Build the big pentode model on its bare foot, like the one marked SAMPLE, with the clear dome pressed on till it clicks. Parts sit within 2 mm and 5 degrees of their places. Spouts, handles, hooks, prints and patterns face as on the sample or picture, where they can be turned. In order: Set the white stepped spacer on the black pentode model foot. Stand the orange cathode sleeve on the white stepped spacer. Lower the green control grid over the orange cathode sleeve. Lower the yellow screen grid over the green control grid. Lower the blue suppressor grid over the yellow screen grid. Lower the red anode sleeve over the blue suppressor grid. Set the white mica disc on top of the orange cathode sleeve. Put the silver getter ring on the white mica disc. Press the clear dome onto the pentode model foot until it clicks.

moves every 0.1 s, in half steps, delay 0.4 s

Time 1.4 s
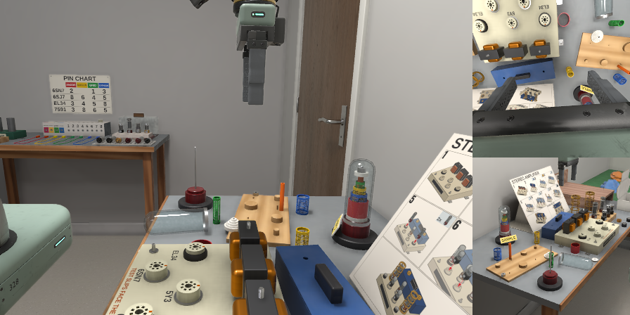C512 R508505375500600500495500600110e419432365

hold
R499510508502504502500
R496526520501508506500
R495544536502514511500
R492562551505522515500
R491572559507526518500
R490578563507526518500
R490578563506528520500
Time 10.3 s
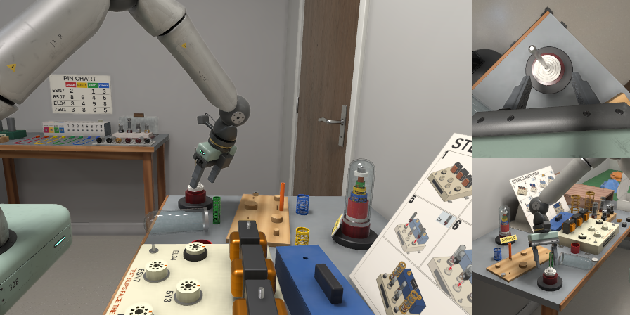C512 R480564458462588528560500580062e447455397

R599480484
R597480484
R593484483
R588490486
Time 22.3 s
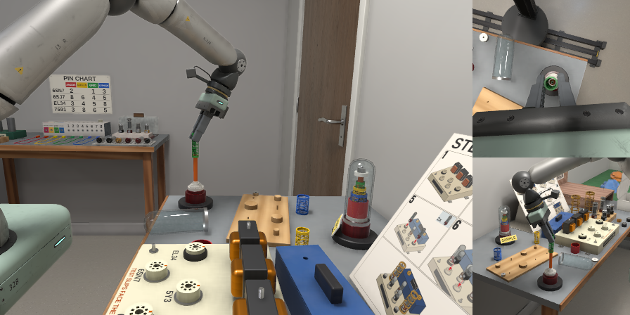C512 R473535459457588482461500592018e443455404

R500534500
R500524500
hold
hold
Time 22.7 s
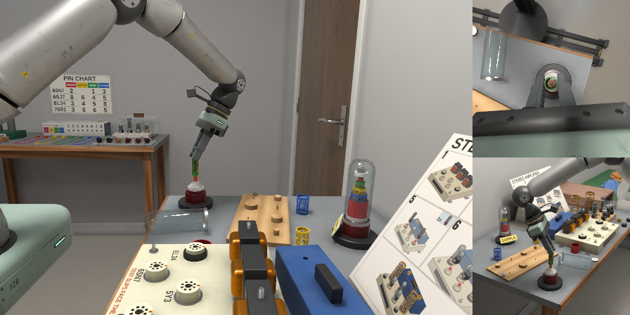C512 R472548459457588482461500592018e445459406

hold
R500500500
hold
R500500500500500500518
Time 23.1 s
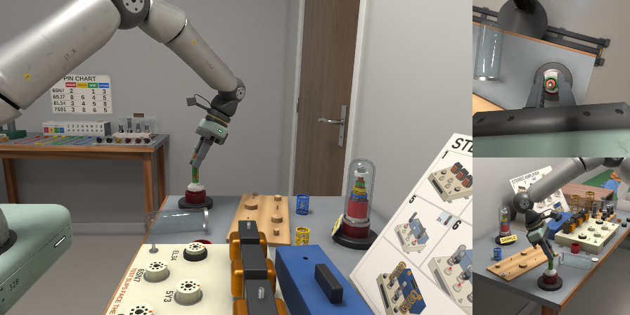C512 R472552459457588482461500592018e447460407

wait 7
R502488500
R507466503
R513438505
R518414503
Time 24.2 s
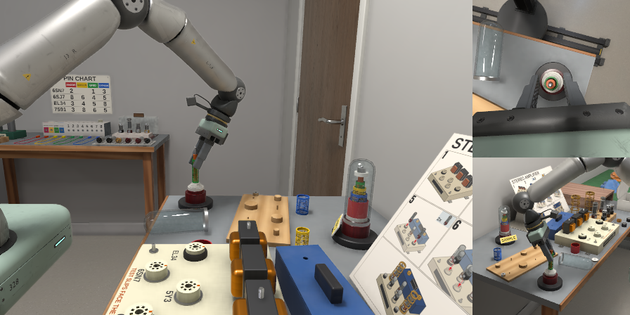C512 R472552459457588482461500592036e447460407

R530408489500494500500
R546416470500484500500
R561446448498474500510
R569488427498468502500
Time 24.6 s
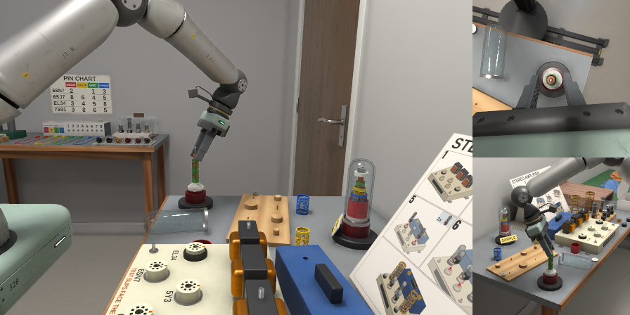C512 R474545460457588482461500592036e446459406

R570522418500464502500
R569538415500464500500
R565544417500464500500
R566546419500466500500
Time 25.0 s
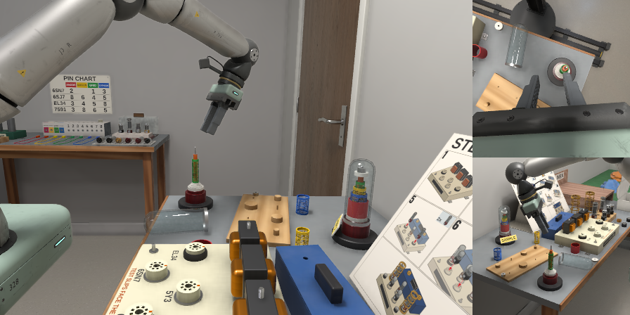C512 R484528454460589477451500587042e446457403

R566548419498466498500
R566546419498464498500
R566546419500464500500
R566546419500466500500
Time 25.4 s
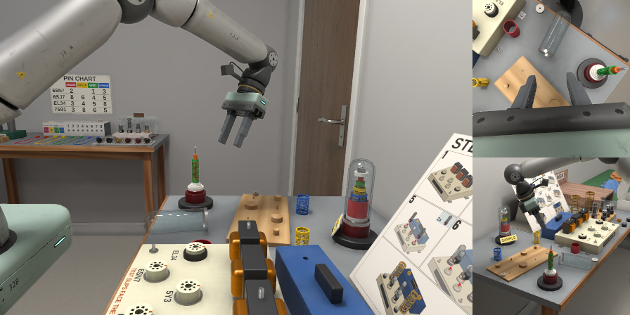C512 R499534436466588467429499571046e452460398

R566546419500466498500
R564546420500466498500
R561546426500466500500
R557546433500470500500
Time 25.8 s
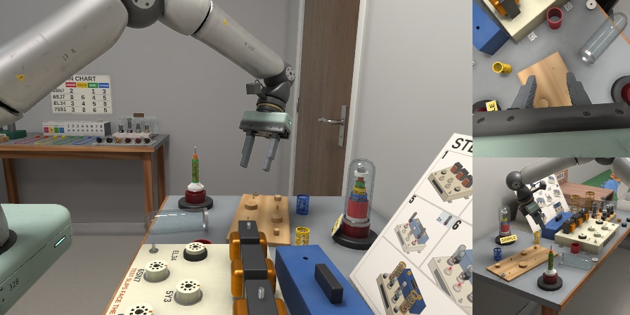C512 R514545418476588459413499550046e458463393

R545544445500476498500
R529538467500484498500
R513524484
R505510495
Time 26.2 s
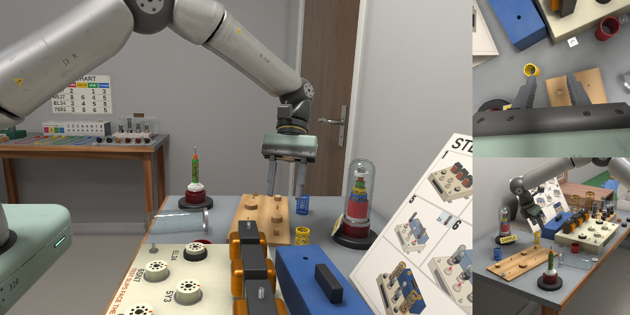C512 R528555400487588455403499525046e464466387

hold
hold
R500500500500498500500
hold
